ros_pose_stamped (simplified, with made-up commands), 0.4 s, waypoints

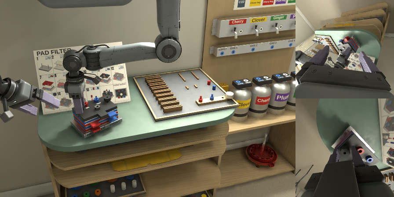R 55 94 113, 0 0 -100, 100 -8 0, 42. L -139 175 244, 41 -54 -73, 35 84 -43, 94. Base. Camera -954 -77 735, 85 -9 -51, -12 -99 -1
right_pose: {position: {x: 0.0548, y: 0.0936, z: 0.1129}, orientation: {x: 0.733, y: 0.680, z: 0.001, w: 0.000}}
right_gripper: {position: 0.0417}
left_pose: {position: {x: -0.1386, y: 0.1751, z: 0.2436}, orientation: {x: 0.115, y: 0.923, z: -0.263, w: 0.255}}
left_gripper: {position: 0.0940}
base: {forward: 0.0000, left: 0.0000, turn_left: 0.000}

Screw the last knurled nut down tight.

right_pose: {position: {x: 0.0555, y: 0.0942, z: 0.1133}, orientation: {x: 0.370, y: 0.929, z: 0.001, w: 0.000}}
left_pose: {position: {x: -0.1385, y: 0.1752, z: 0.2436}, orientation: {x: 0.115, y: 0.923, z: -0.263, w: 0.255}}
base: {forward: -0.0001, left: 0.0001, turn_left: 0.000}
